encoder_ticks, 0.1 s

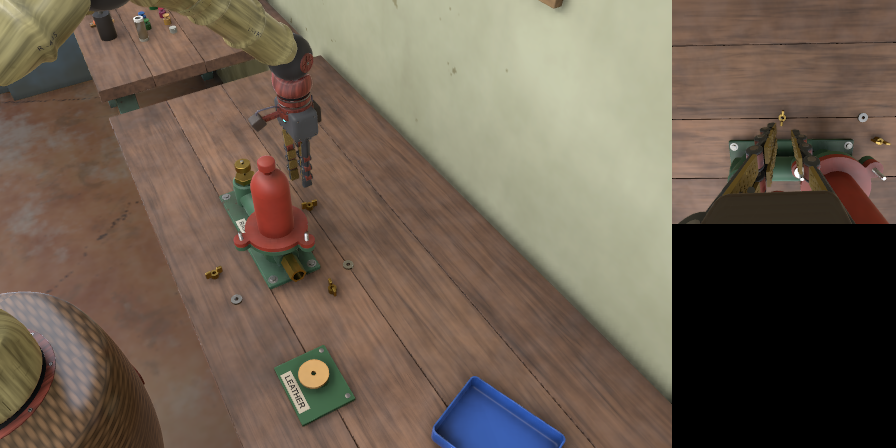R joints -7 37 27 72 0 43 25, 705 82 112, 1 0 -100, -32 -95 0, 23. Torso joints 356. Camera 100 -603 902, 49 48 -72, 67 -74 -3
1970,2469,2359,2869,2048,2532,2337,23,356

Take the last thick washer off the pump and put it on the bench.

1967,2401,2360,2919,2048,2558,2317,29,356
